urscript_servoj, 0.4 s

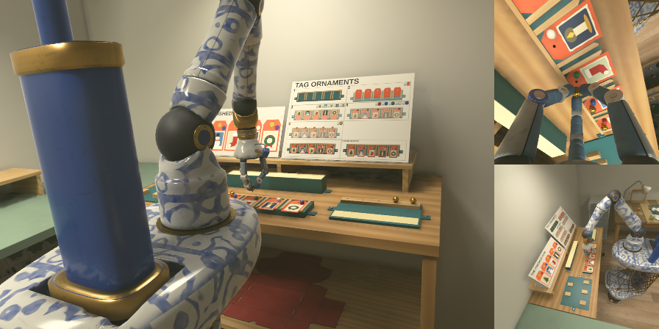R joints 14 35 32 116 -30 37 -83, 462 82 913, 0 -1 -100, -50 87 -1, 10, tips 0 -12 146, 11 7 146, -12 7 146. Torso joints 584. Base. Camera -490 -428 1248, 85 47 -24, 46 -88 -9
servoj([0.2468, 0.6048, 0.5500, 2.0265, -0.5227, 0.6541, -1.4457])
rq_move(237)
set_thumb([0.000, -0.012, 0.146])
set_index([0.011, 0.007, 0.146])
set_middle([-0.012, 0.007, 0.146])
set_torso([0.584])
set_base([0.000, 0.000, 0.0000])

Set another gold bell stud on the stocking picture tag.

servoj([0.2233, 0.6636, 0.5102, 2.0260, -0.5621, 0.5961, -1.4223])
rq_move(255)
set_thumb([0.000, -0.004, 0.142])
set_index([0.001, 0.001, 0.141])
set_middle([0.000, 0.000, 0.140])
